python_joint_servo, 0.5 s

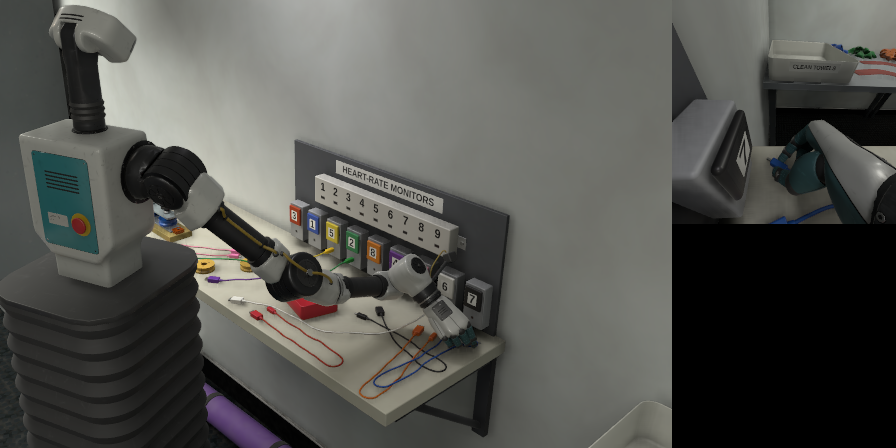R joints 24 34 43 -18 -66 137, 408 -704 874, 39 -36 -85, -68 -74 0, 0, tips 16 36 124, 16 58 125, 7 43 66, -9 40 58, -21 40 52. Torso joints 445. Base. Camera -1062 -1020 1829, 83 38 -41, 42 -91 1
arm.servo_j([0.411, 0.595, 0.752, -0.317, -1.148, 2.390])
arm.gripper.move(0.000)
arm.move_thumb(0.016, 0.036, 0.124)
arm.move_index(0.016, 0.058, 0.125)
arm.move_middle(0.007, 0.043, 0.066)
arm.move_ring(-0.009, 0.040, 0.058)
arm.move_little(-0.021, 0.040, 0.052)
torso.move(0.445)
base.move(0.000, 0.000, 0.000)

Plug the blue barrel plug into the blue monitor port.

arm.servo_j([0.355, 0.595, 0.855, -0.390, -1.252, 2.347])
arm.move_thumb(0.018, 0.049, 0.119)
arm.move_index(0.018, 0.045, 0.120)
arm.move_middle(0.007, 0.045, 0.063)
arm.move_ring(-0.010, 0.041, 0.057)
arm.move_little(-0.021, 0.041, 0.051)
